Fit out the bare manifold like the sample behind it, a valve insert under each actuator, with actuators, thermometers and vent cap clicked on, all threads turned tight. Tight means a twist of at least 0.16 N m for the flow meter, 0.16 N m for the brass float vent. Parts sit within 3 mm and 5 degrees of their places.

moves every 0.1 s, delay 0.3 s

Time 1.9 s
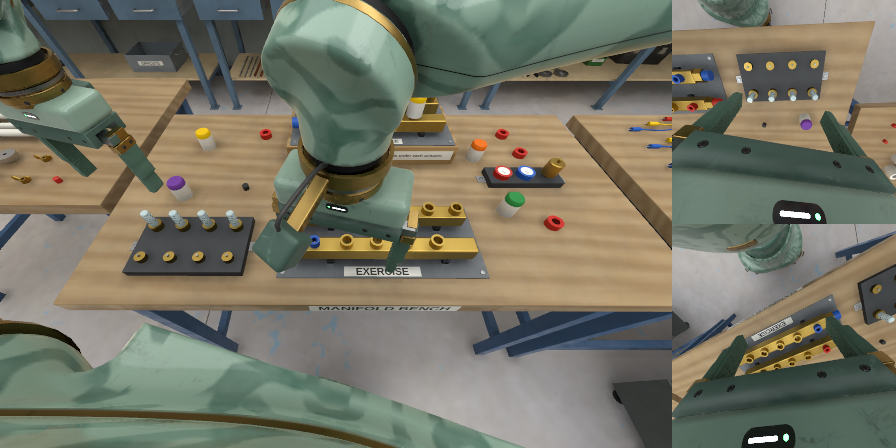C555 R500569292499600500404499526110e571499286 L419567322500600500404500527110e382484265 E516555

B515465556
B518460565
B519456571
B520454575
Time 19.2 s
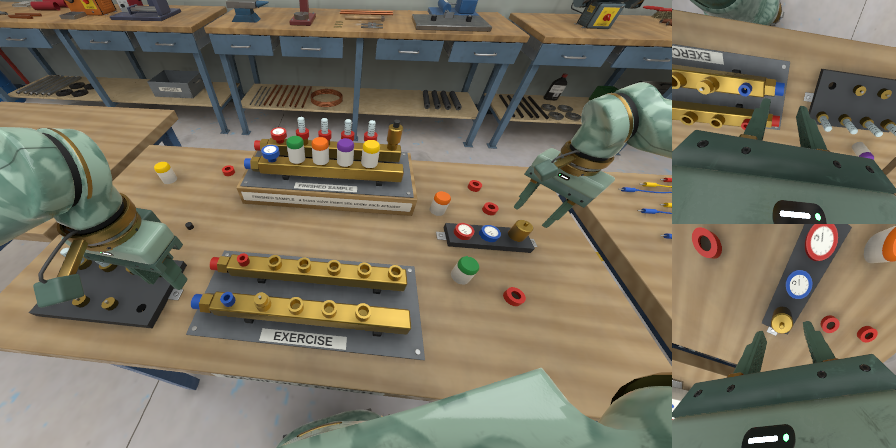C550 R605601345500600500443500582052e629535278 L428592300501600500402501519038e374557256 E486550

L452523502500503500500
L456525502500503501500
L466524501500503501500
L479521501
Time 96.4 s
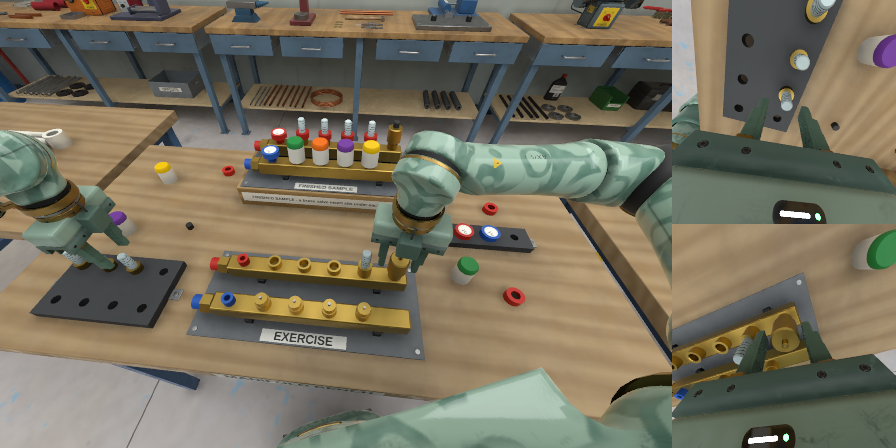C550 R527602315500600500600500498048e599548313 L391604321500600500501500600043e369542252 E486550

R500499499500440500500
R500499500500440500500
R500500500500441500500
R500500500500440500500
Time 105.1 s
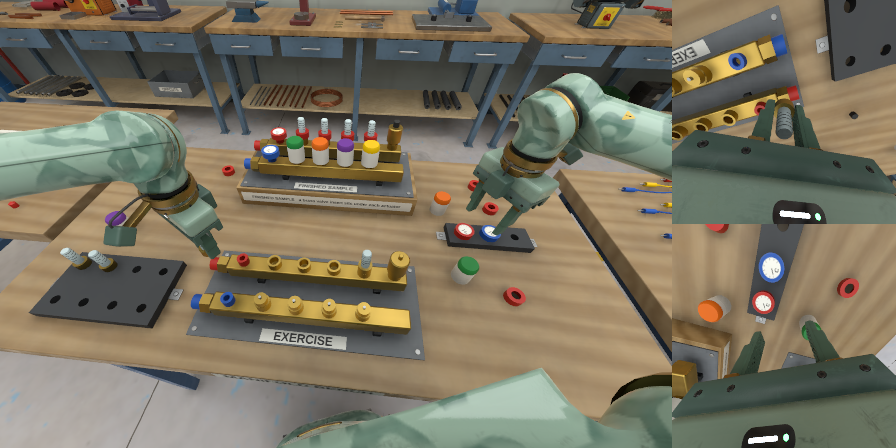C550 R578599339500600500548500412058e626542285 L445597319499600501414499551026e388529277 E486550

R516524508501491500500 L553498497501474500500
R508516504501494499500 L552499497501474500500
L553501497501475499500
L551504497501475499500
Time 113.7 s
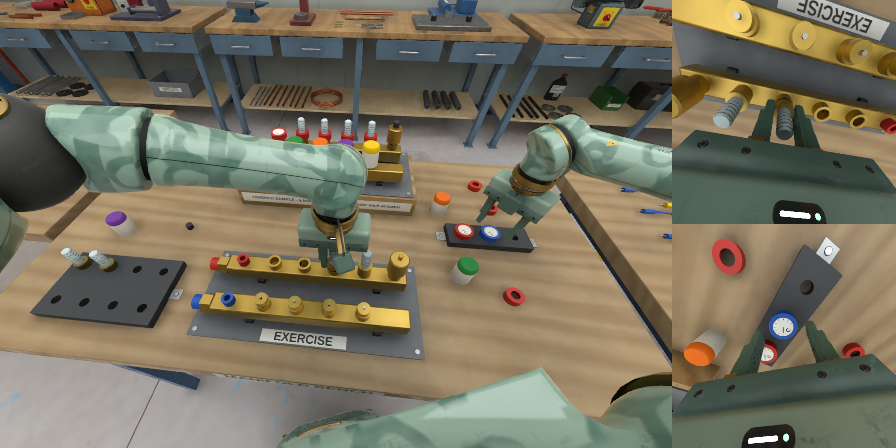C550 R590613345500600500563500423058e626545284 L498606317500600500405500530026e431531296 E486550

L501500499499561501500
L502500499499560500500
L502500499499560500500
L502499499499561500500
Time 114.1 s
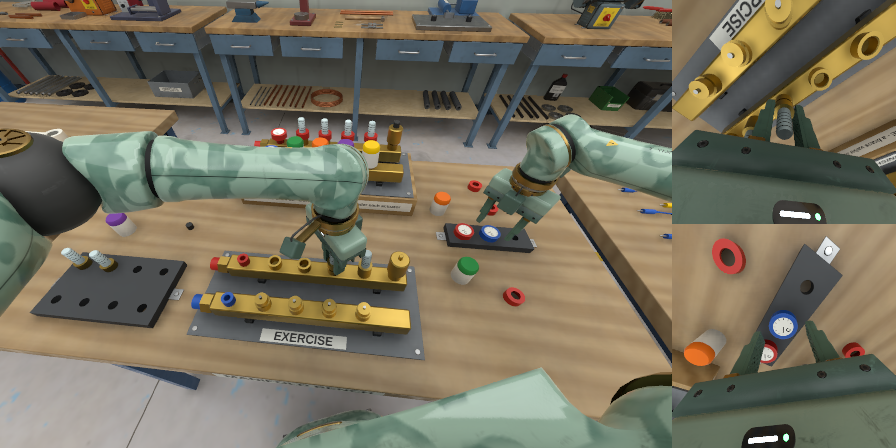C550 R590613345500600500563500423058e626545284 L498606317500600500454500589026e430537296 E486550

L502499499498561500500e500521498
L502499499498561500500
L502499499499561500500
L502499499499561500500
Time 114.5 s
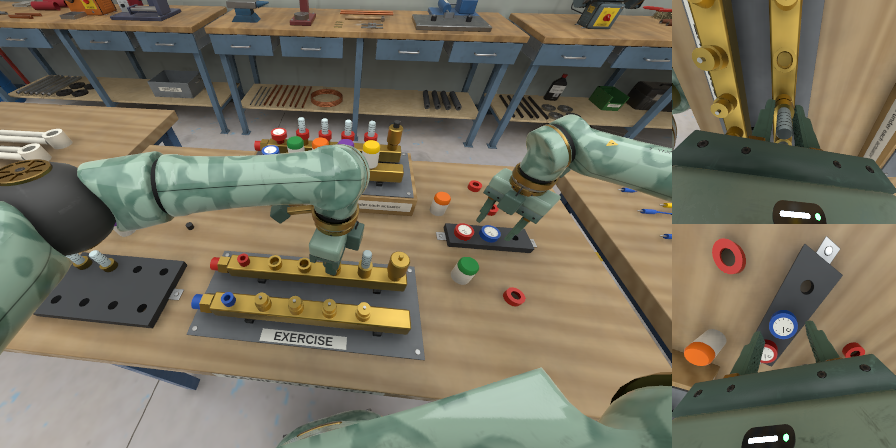C550 R590613345500600500563500423058e626545284 L498606317500600500540500592026e429544295 E486550

L502499499499560501500
L502499498499560501500e505519496
L502499498498561501500
L502499498498561501500
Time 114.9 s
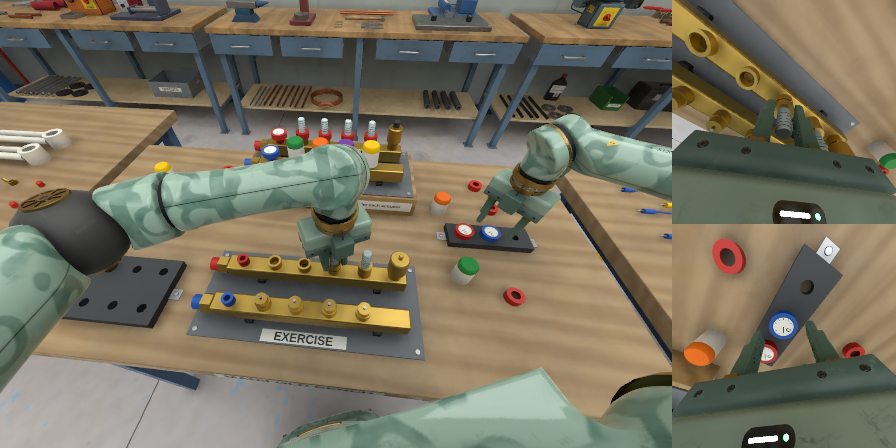C550 R590613345500600500563500423058e626545284 L498606317500600500599500516026e429554294 E486550

L502499499499560501500
L502499499499561501500
L502499499499561501500e508519494
L502499499500548500500
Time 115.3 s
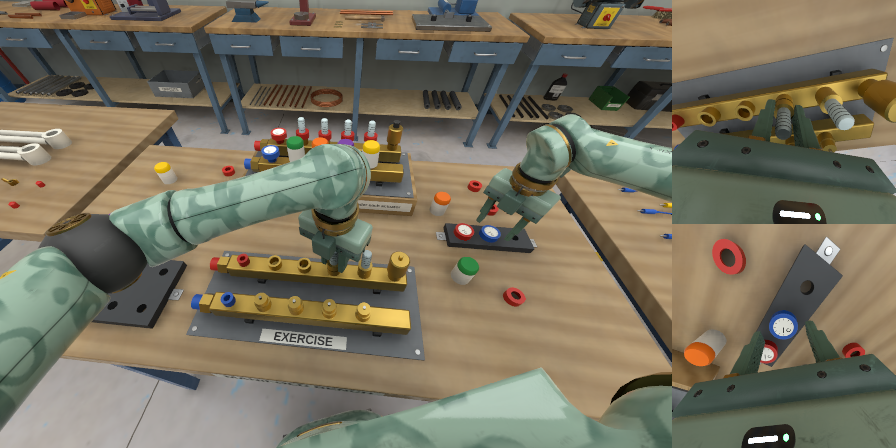C550 R590613345500600500563500423058e626545284 L498606317500600500575500434026e431561292 E486550

L502499499500524500500
hold
hold
L502499499500500499513
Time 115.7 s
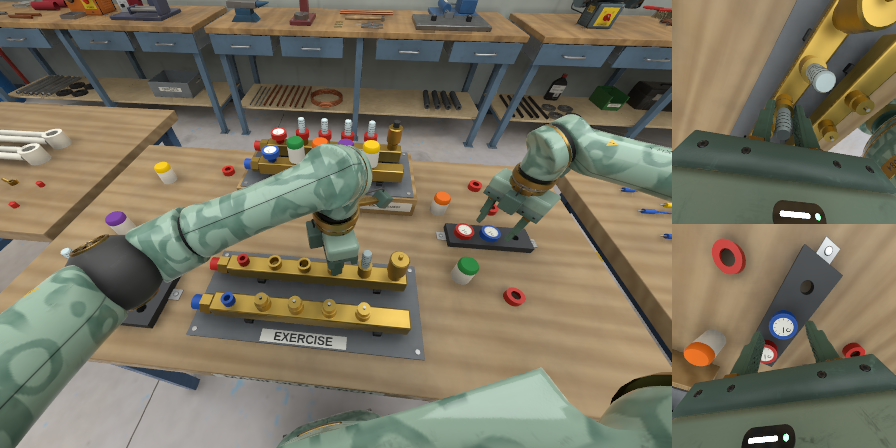C550 R590613345500600500563500423058e626545284 L498606317499600500519500402026e433567290 E486550

hold
hold
hold
L500499500500495500500
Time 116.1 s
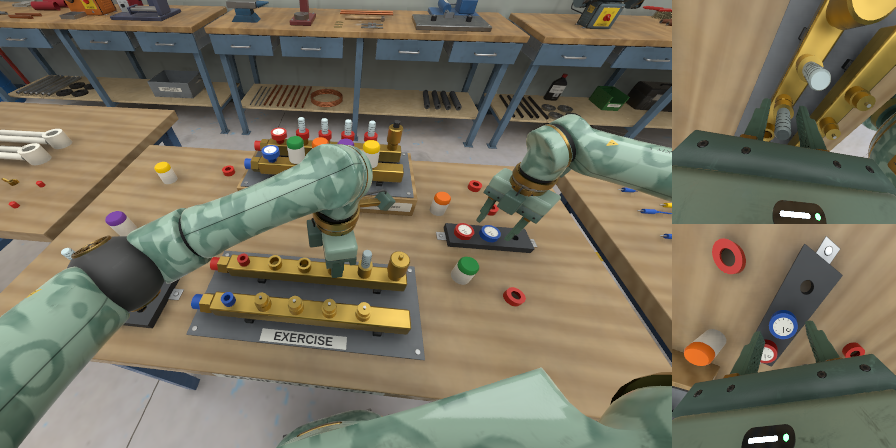C550 R590613345500600500563500423058e626545284 L498606317500600500518500402039e433567290 E486550

L500499500500475500500
L500500499501453500500
L499500499501442500500
L499500499501440499500e495485505
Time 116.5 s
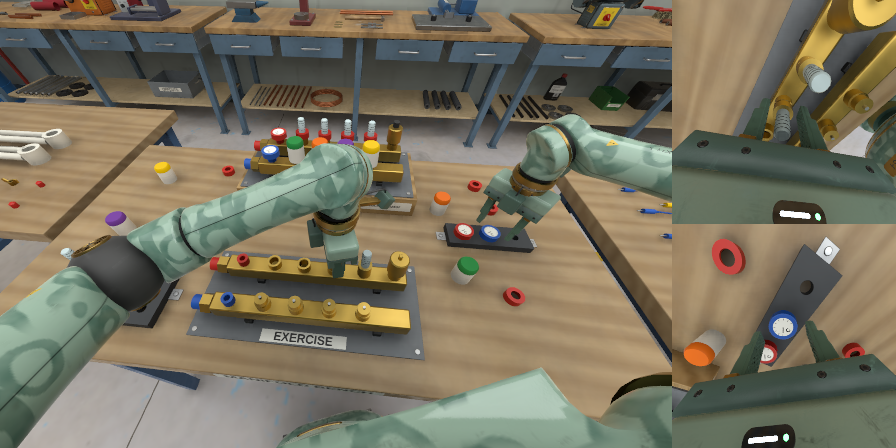C550 R590613345500600500563500423058e626545284 L498606317500600500525499403039e433567290 E486550

L500499500501440499500
L500500499501440499500
L499499500501440499500
L499499500501440499500e498485503
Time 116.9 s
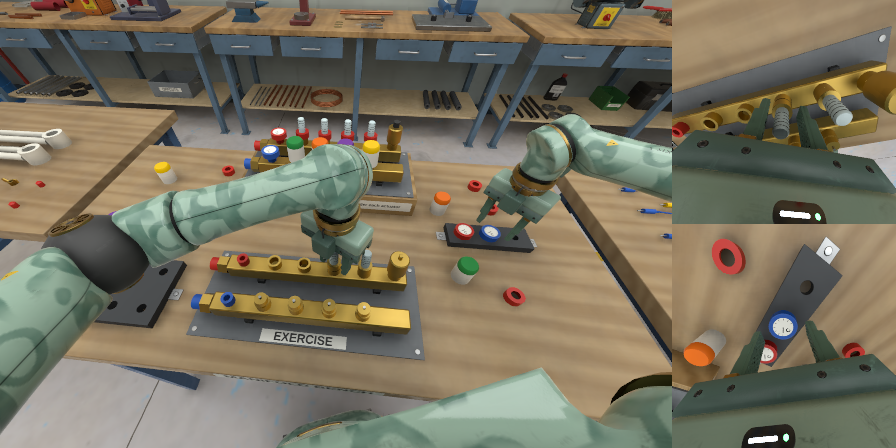C550 R590613345500600500563500423058e626544284 L498606317500600500589500454039e431560292 E486550

L500499500500440500500
L500500499500440500500
L500500499501440499500
L499499499501440499500
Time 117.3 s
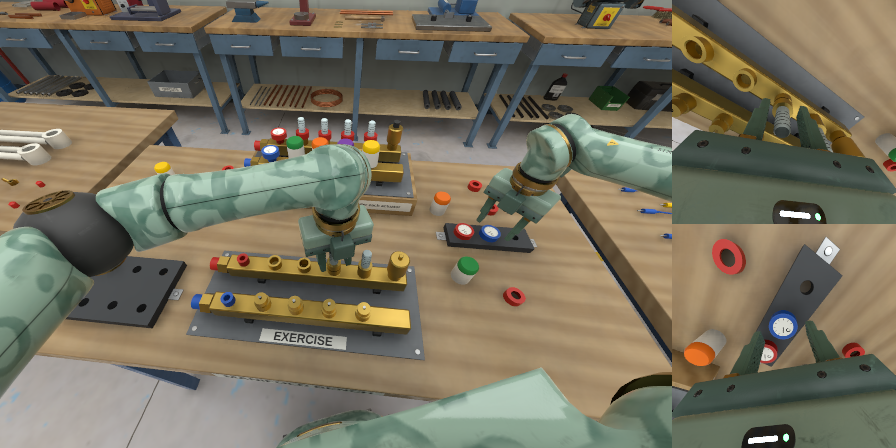C550 R590613345500600500563500423058e626545284 L498606317500600500587500549039e430551294 E486550

L499499499501440500500e500484502
L499499500501440500500
L500500500501440499500
L500499499501440499500
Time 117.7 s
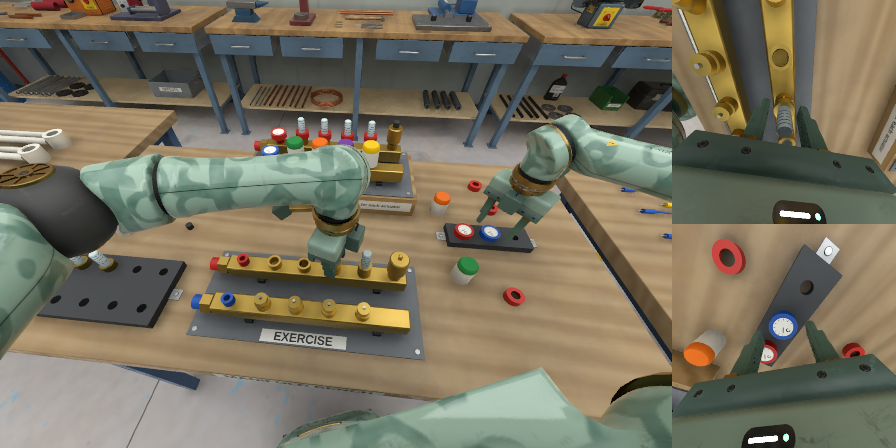C550 R590613345500600500563500423058e626545284 L498606317500600500517500599039e429543296 E486550

L500499499501440500500
L500499500501440500500
L500500500501441499500
L499500500501441499500
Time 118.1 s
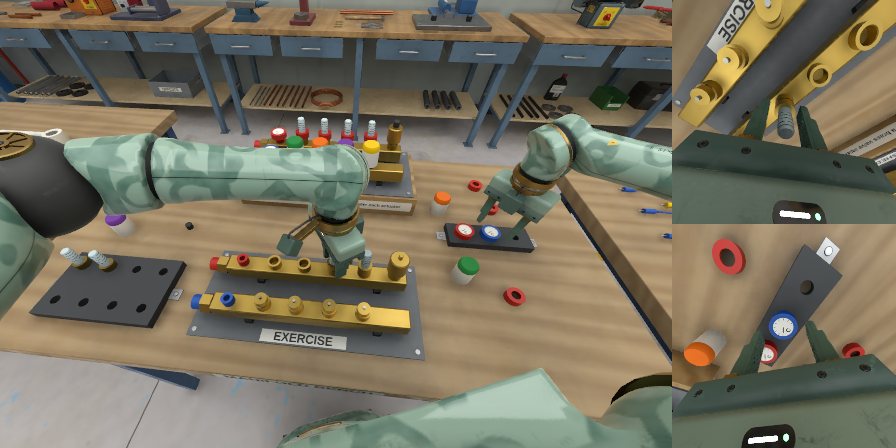C550 R590613345500600500563500423058e626544284 L498606317500600500434500575039e431535296 E486550

L499499499501440499500
L500499499501443499478
L500499499500464500500
L499499500500487500500
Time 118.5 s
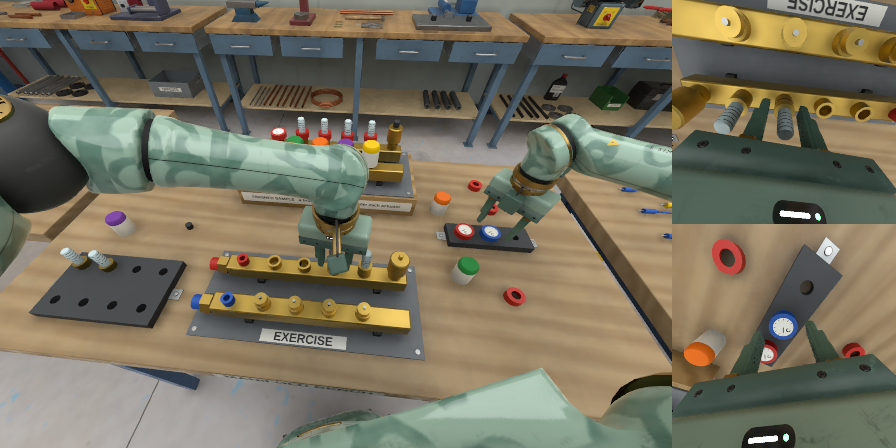C550 R590613345500600500563500423058e626544284 L498606317500600500400500497039e433527296 E486550

hold
L500499500500504500500
L500499500500525500500
L500499500499548500500
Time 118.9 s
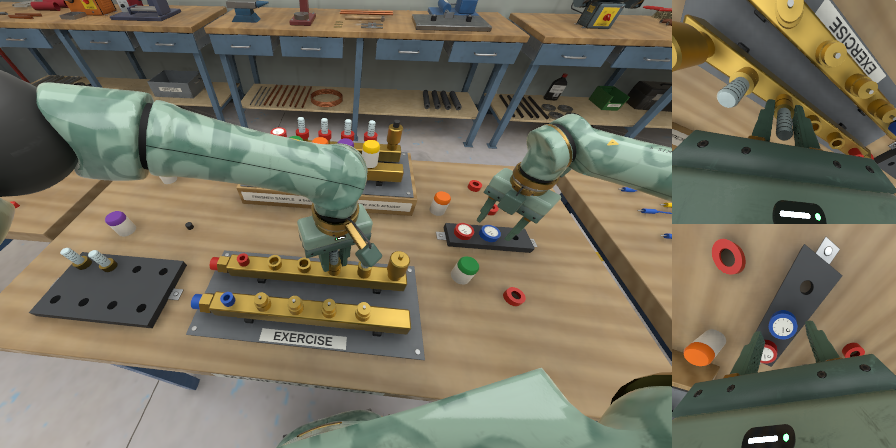C550 R590613345500600500563500423058e626544284 L498606317500600500406500466026e434523295 E486550

L500499500499559500500
L500499500499560501500
L501499500499560501500
L501499500499560501500
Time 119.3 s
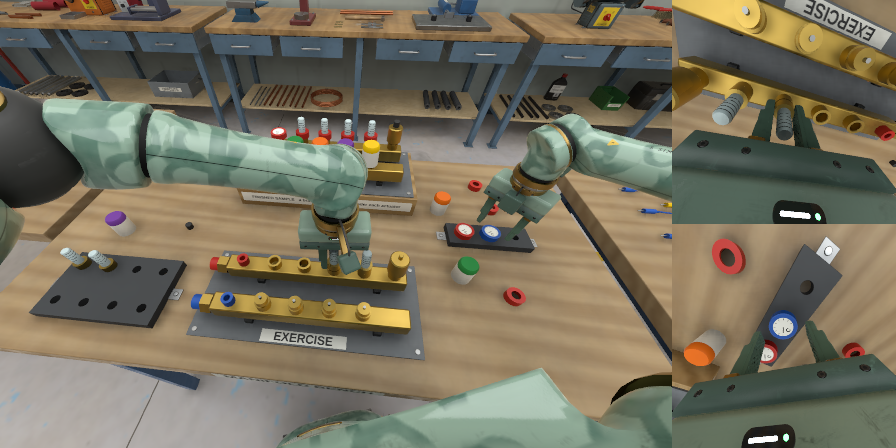C550 R590613345500600500563500423058e626544284 L498606317500600500403500523026e432529296 E486550

L501499499499560501500
L501499499499561500500e497522499
L502499499499561500500
L502499499499561500500
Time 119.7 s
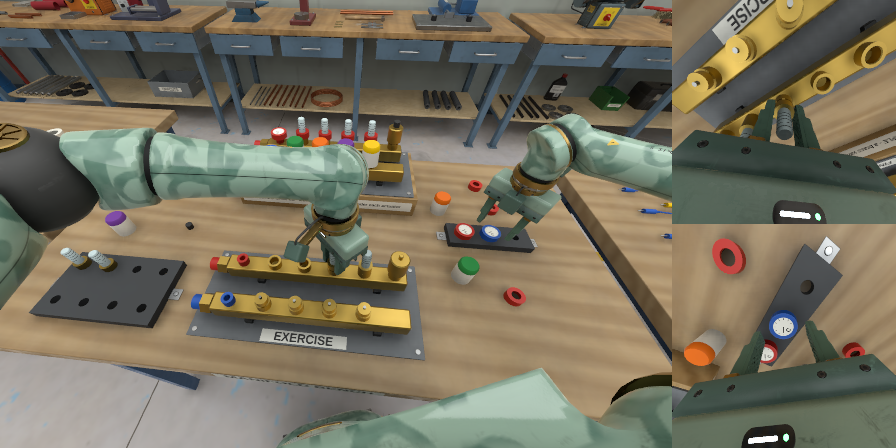C550 R590613345500600500563500423058e626544284 L498606317500600500456500590026e430537296 E486550

L502499499499560501500
L502499499498560501500
L502499499498561500500
L502499499498561500500e502521497
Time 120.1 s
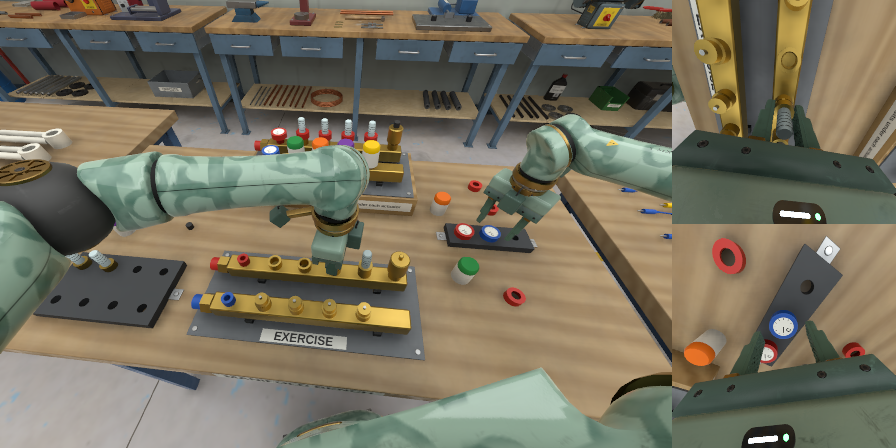C550 R590613345500600500563500423058e626545284 L498606317500600500542500591026e429546295 E486550

L502499499498561500500
L502499498499561501500
L502499498499561501500
L502499498499560501500
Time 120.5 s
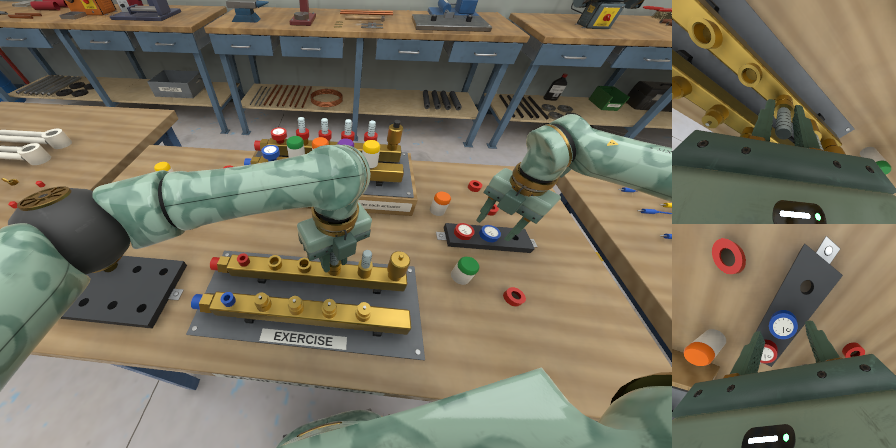C550 R590613345500600500563500423058e626544284 L498606317500600500597500525026e429553294 E486550

L502499499499560501500e507518495
L502499499499561501500
L502499499499561501500
L502499499499557501500
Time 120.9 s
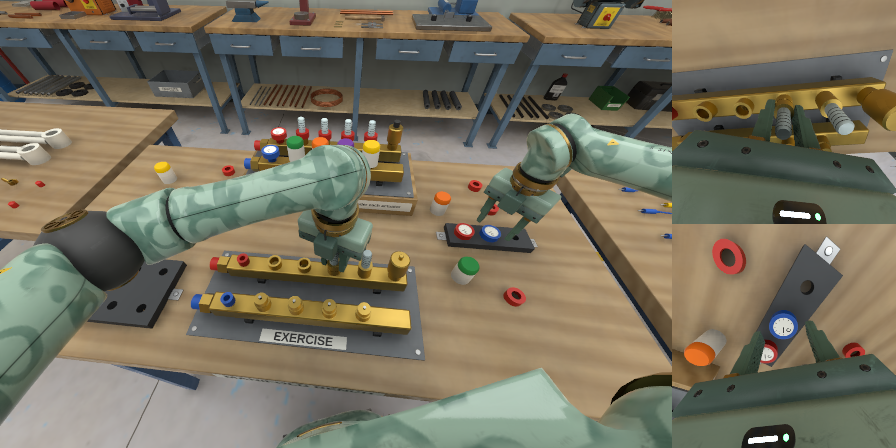C550 R590613345500600500563500423058e626544284 L498606317500600500580500440026e431561292 E486550

L502499499499536500500
L502499499500514500500
hold
hold
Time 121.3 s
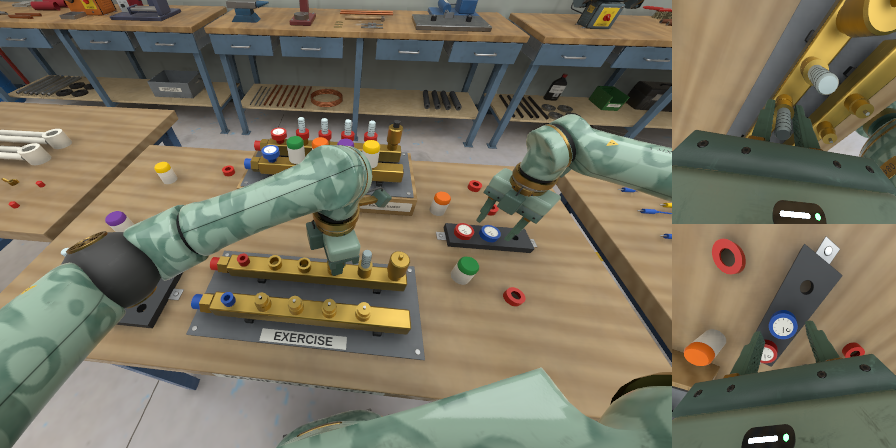C550 R590613345500600500563500423058e626545284 L498606317500600500518500402026e433566290 E486550

L502498499500499500513
hold
L501499499500500500500
hold
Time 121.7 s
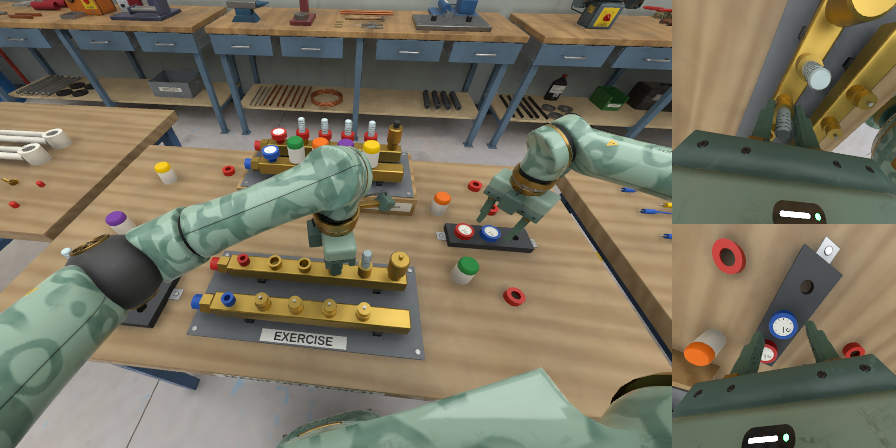C550 R590613345500600500563500423058e626545284 L498606317500600500516500401039e433566290 E486550

L500500499500487499500e500501500
L500500500501463499500
L500500500501446500500
L499499500501440500500
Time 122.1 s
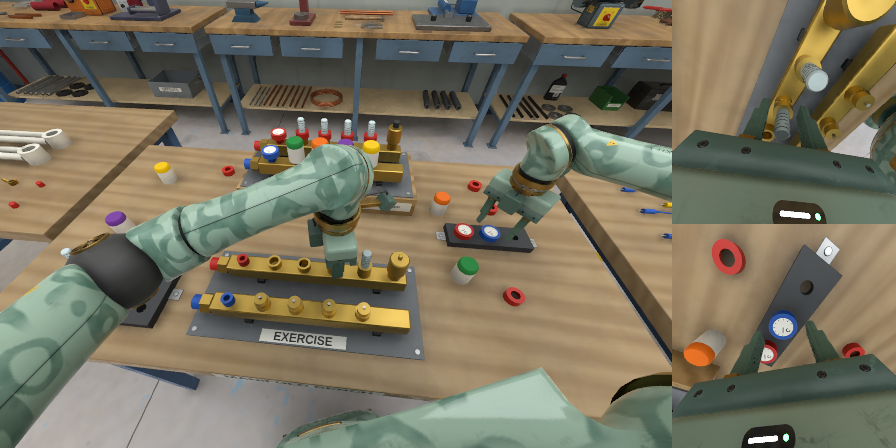C550 R590613345500600500563500423058e626545284 L498606317500600500523500403039e433566290 E486550

L499500499501439499500e495485504
L500499499501439499500
L500499499501440499500
L500500500501439499500
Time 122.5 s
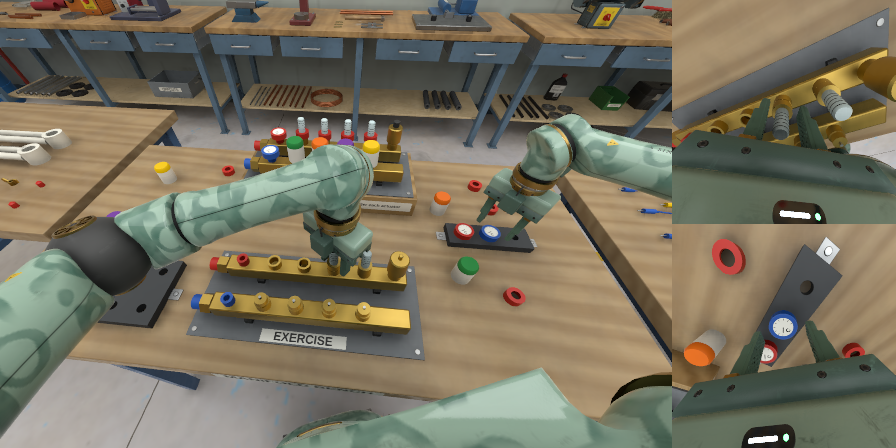C550 R590613345500600500563500423058e626545284 L498606317500600500588500452039e431559293 E486550

L499500500501440499500e498486503
L499499500501440499500
L499499499500440499500
L500499499500439500500
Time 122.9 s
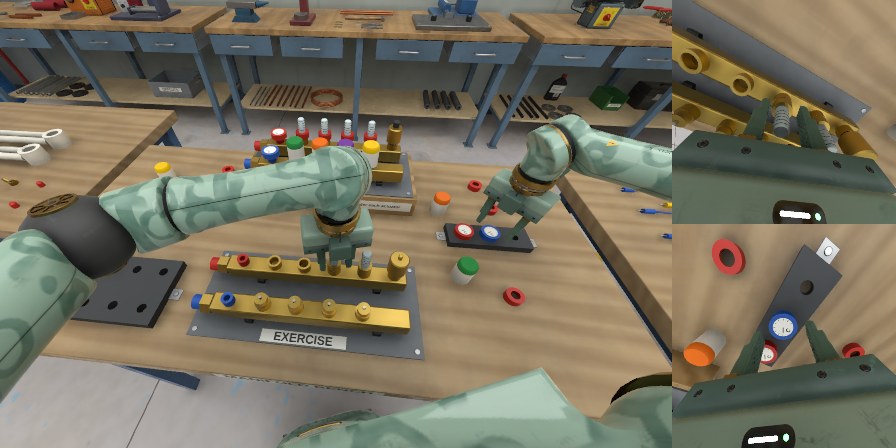C550 R590613345500600500563500423058e626545284 L498606317500600500592500538039e429552294 E486550

L500500499501439500500
L500500500501440500500
L499499499501439499500
L499499499501439499500e501485501
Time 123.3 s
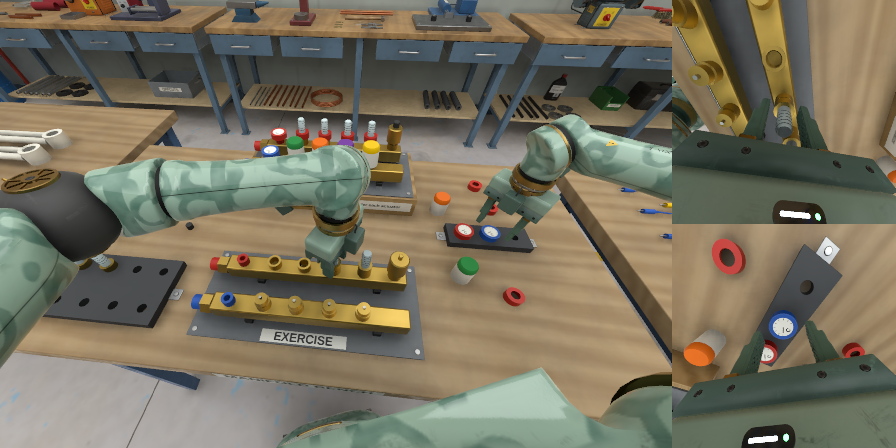C550 R590613345500600500563500423058e626545284 L498606317500600500528500596039e429544295 E486550

L500499499501440499500
L500499500501440499500
L500499500501440500500
L500500499500440500500
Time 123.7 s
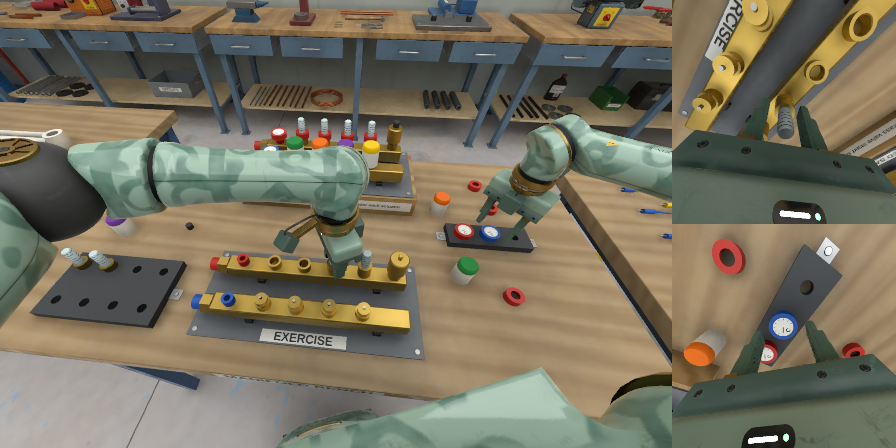C550 R590613345500600500563500423058e626545284 L498606317500600500443500582039e430537296 E486550

L499500500501439499500
L499499500501439499500
L499499499501453500478
L500499499500477500500
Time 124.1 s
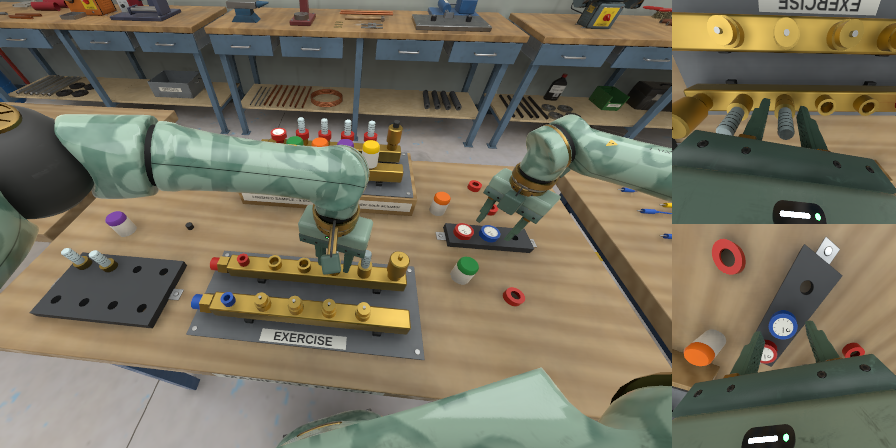C550 R590613345500600500563500423058e626545284 L498606317500600500400500507039e432529296 E486550

hold
hold
L500500499500514500500
L500500499500537500500
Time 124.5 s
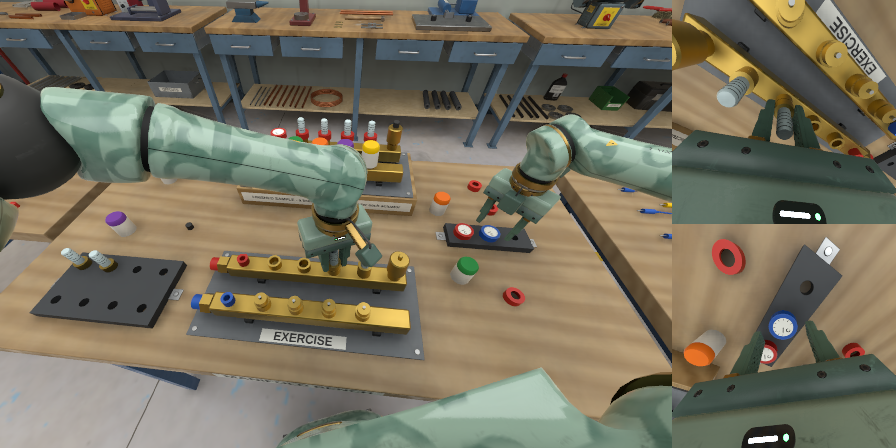C550 R590613345500600500563500423058e626545284 L498606317500600500406500465026e434524295 E486550

L500500499499554500500
L500500499499560500500
L501500499499561501500
L501500499499561501500
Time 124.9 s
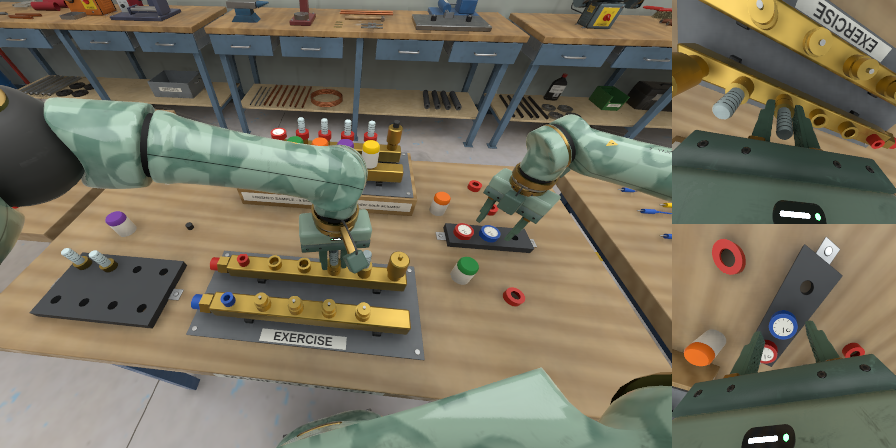C550 R590613345500600500563500423058e626545284 L498606317500600500400500510026e432529296 E486550

L501500499498560501500
L501500499499560501500
L501500499499561500500
L501500499498561500500e497523498
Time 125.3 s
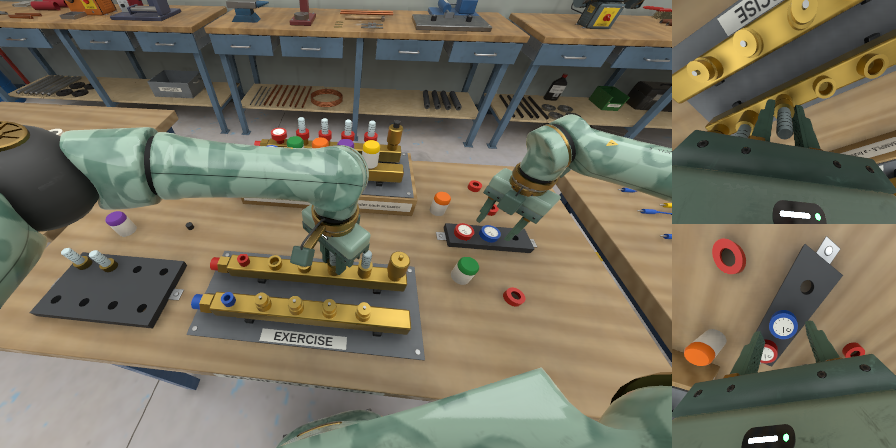C550 R590613345500600500563500423058e626545284 L498606317500600500445500584026e430537296 E486550

L502500499498561500500
L502500499499560500500
L502500499499560500500
L502500499499560501500
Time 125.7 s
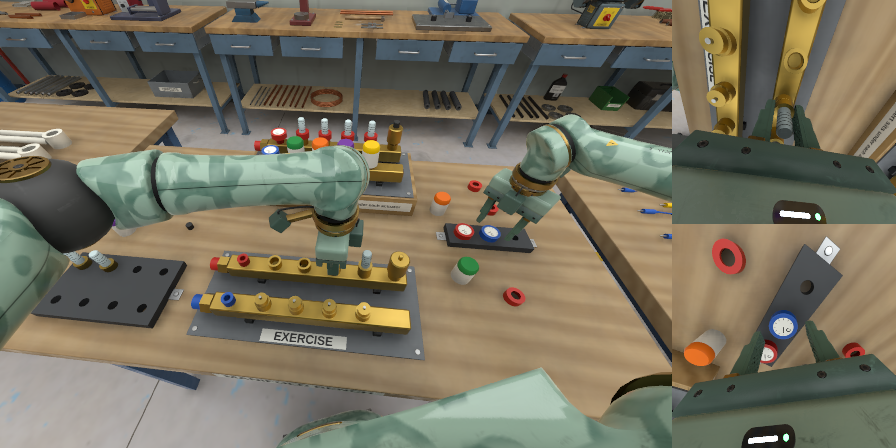C550 R590613345500600500563500423058e626545284 L498606317500600500531500595026e429545295 E486550

L502499499498561501500
L502499499498561501500e504519496
L502499499499560501500
L502499499499560500500
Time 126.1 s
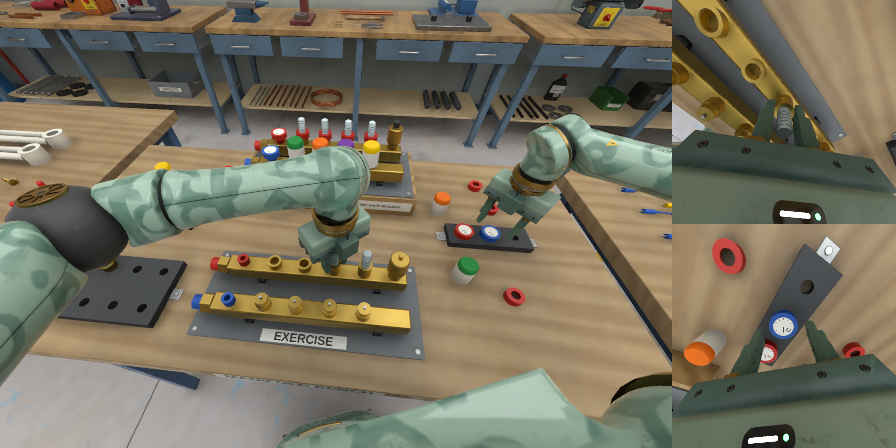C550 R590613345500600500563500423058e626545284 L498606317500600500593500536026e429552294 E486550

L502499499499561501500
L503499499499561501500
L503499499499561501500e507519495
L503499499499561500500
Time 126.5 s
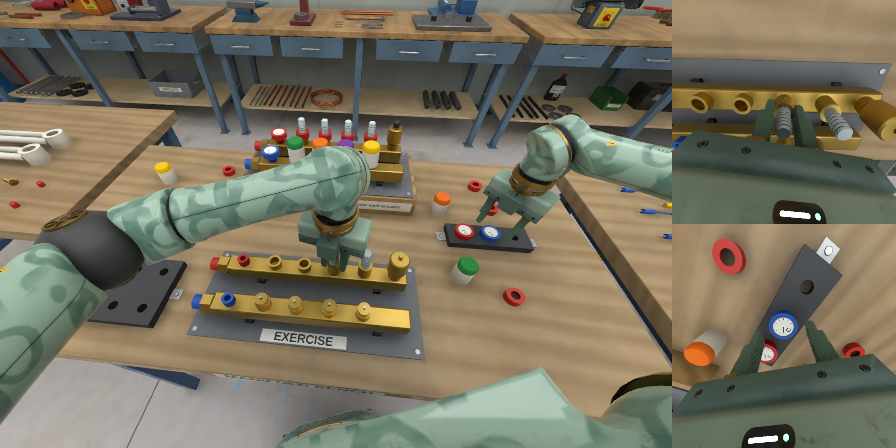C550 R590613345500600500563500423058e626545284 L498607317500600500587500450026e430560292 E486550

L503499499499548500500
L502499499500524500500
L501499499500508500500
hold
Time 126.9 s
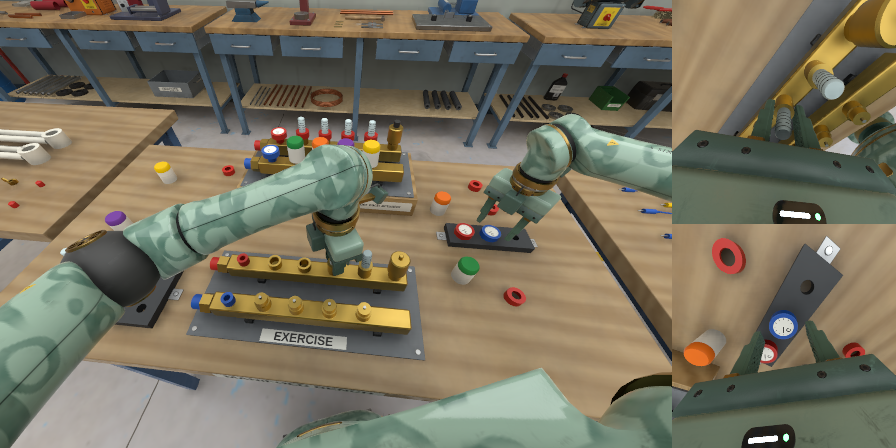C550 R590613345500600500563500423058e626544284 L498606317500600499530500405027e432565291 E486550

hold
R500507500
R500514501
R500514501
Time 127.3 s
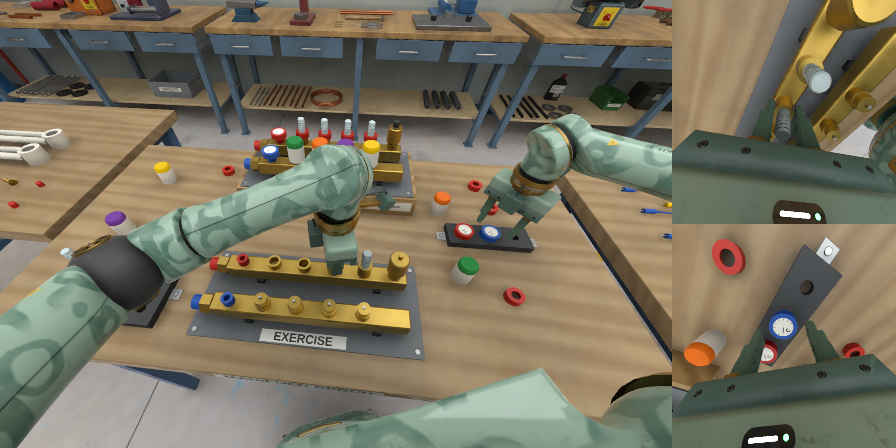C550 R590613345500600500563500423058e626544284 L498606317500600499518500402026e433566290 E486550

R500511500
R500506499
hold
hold
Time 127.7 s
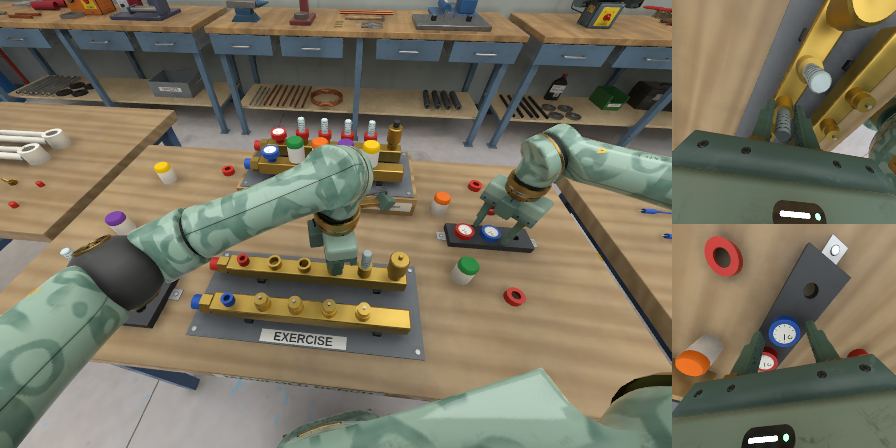C550 R590618345500600500563500423058e625546285 L498606317500600499518500402026e433566290 E486550

R500499499500500500473 L500499499500500500511
hold
hold
R500500500
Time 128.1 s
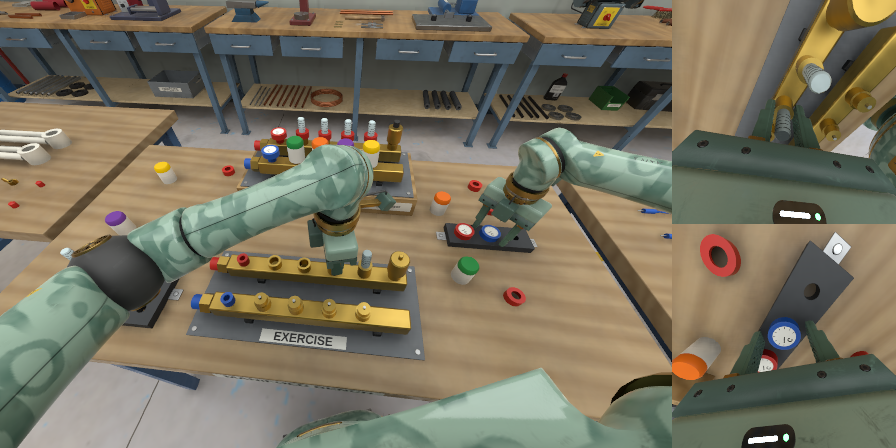C550 R590619345500600500563500423057e625546285 L498606317500600499518500402037e433566290 E486550

hold
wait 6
R500491500 L499489499500496500500
R499481500 L497476499500491500500
R492474498 L491462500501482500500
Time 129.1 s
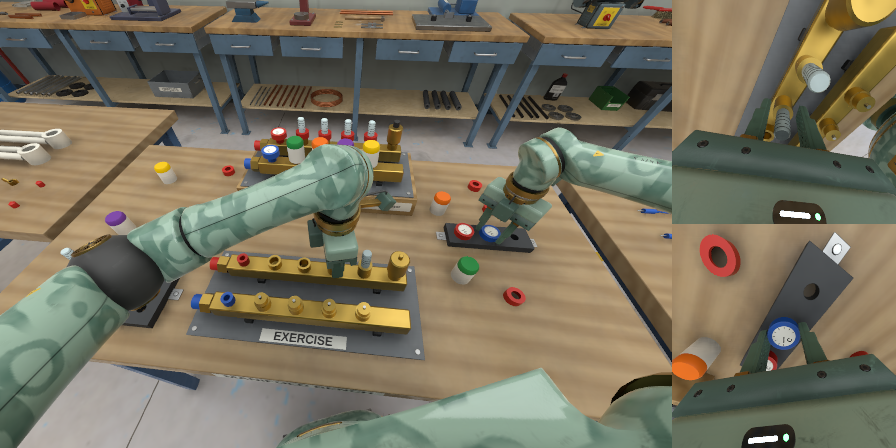C550 R590619345500600500563500423040e625546285 L498606317500600499518499402037e433566290 E486550

R483471496 L485454500501473500500
R470470494 L476452501500468499500
R459472492 L467455501500467499500
R453475490e488499520 L458463501500468500500e462462493
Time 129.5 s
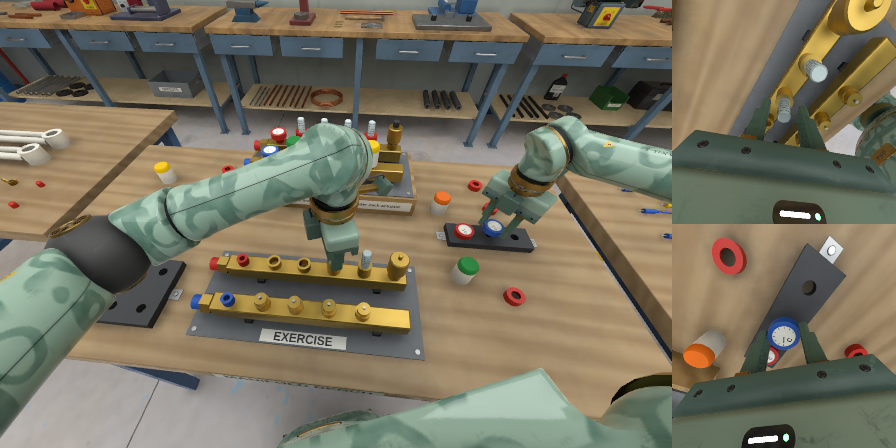C550 R588611345500600500563500423040e625544285 L496595317500600500536500407037e428552294 E486550

R451478489 L452470502500468500500
R450480488500499500500 L448477502499468500500
R450482487 L445483502499468500506
R449484487 L443489502500468500500
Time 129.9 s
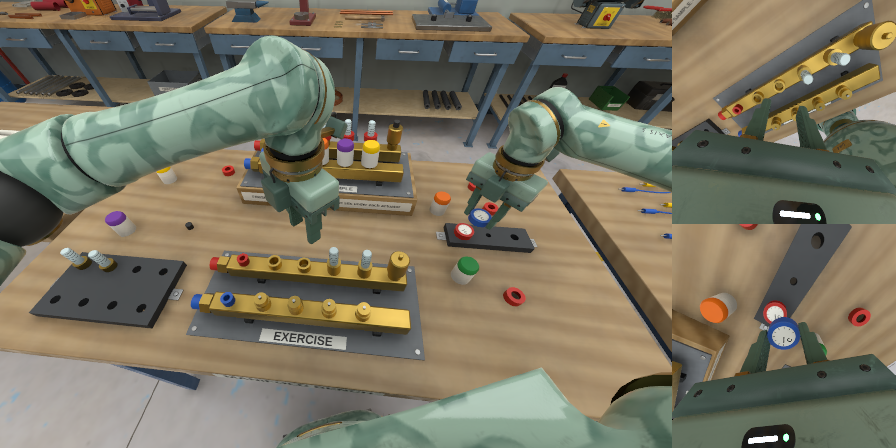C550 R571600342500600501563500422040e621544292 L481577318500600500575500434037e412535292 E486550

R449485486 L443493502500468500500
R449487485 L443497502500468500500
R449488485 L444500502500468500500
R449489485 L444504502500469500500
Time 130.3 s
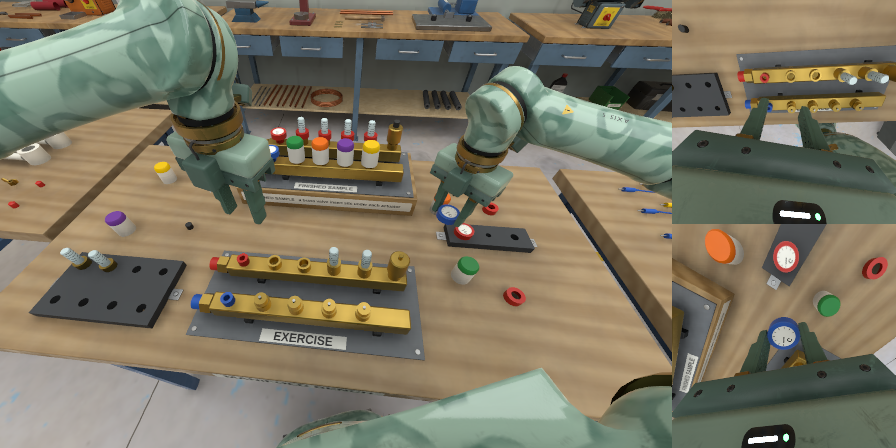C550 R549593337500600501564500423040e610546304 L458571319500600500597500475043e394528281 E486550

R449490485499499500500 L444507502500469501500
R449491484 L444510502500469501500
R449492483 L445511502500468500500
R449493482 L447514502500468500500
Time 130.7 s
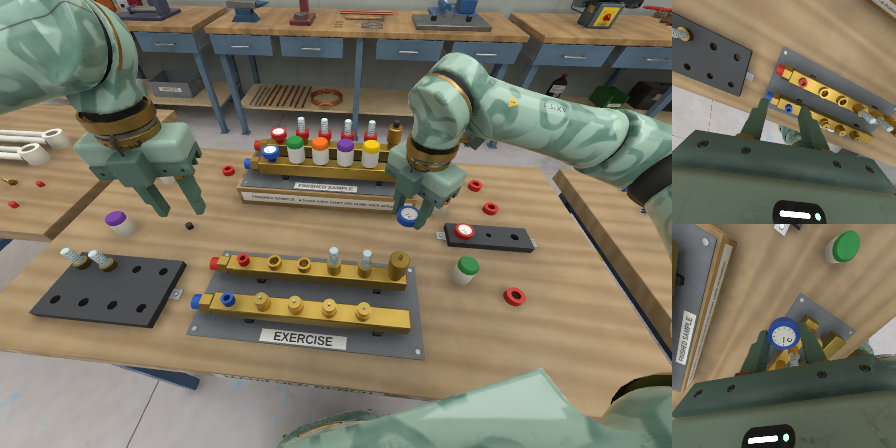C550 R527588330500600500564500423040e593546316 L434572320501600500598499522043e380527269 E486550

R449494482 L447517502501469501500
R449496482 L448520502501469501500
R449497482 L449522502500469501500
R449498481e449493502 L451525502500468500500
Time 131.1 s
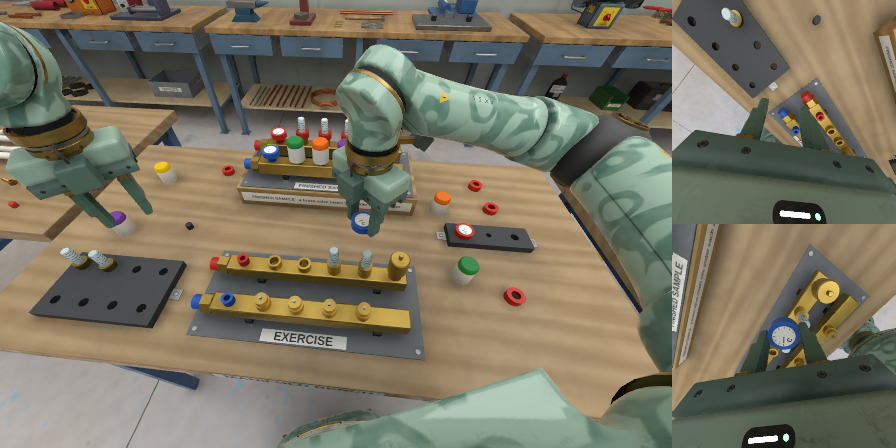C550 R507585324500600500564499423040e577546322 L413576321501600499580500560043e374529260 E486550

R449500481 L454530502501468500500
R450503480 L461533502501469501500
R450506480 L469534501500470501500
R451510480 L481529501500474501500
